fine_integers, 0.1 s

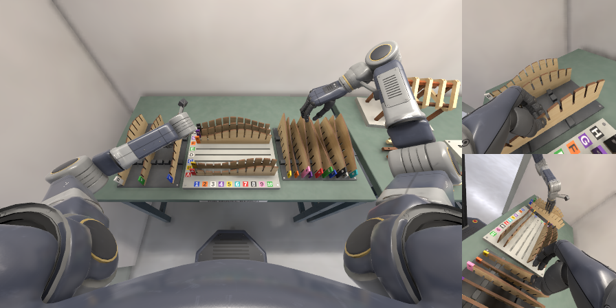R 545 -311 236, 0 0 -100, 0 100 0, 16, tips 15 32 124, 24 62 125, 6 63 125, -9 40 66, -22 39 59. L 547 261 105, 36 -3 -93, -9 -100 0, 1, tips 15 -38 124, 21 -55 126, 4 -54 125, -13 -52 122, -27 -51 110. Base. Head 0 57. Camera 105 0 663, 54 0 -84, 0 -100 0
54450,-31052,23554,8,31389,1,1578,1494,3156,12440,2351,6217,12514,642,6251,12526,-944,3998,6570,-2159,3912,5945,54670,26141,10517,30726,-1415,5674,88,1537,-3824,12425,2094,-5451,12554,444,-5373,12516,-1287,-5154,12234,-2740,-5067,10951,0,0,0,14,9997

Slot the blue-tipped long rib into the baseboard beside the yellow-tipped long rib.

54415,-31092,23551,8,31386,1,1615,1517,3100,12375,2352,6237,12519,612,6233,12477,-950,4001,6645,-2140,3919,6017,54685,26110,15233,30976,-1979,5980,0,1717,-5867,11602,2016,-4397,12121,395,-5065,12283,-1202,-4705,12036,-2733,-5062,10951,-8,-3,0,11,9994
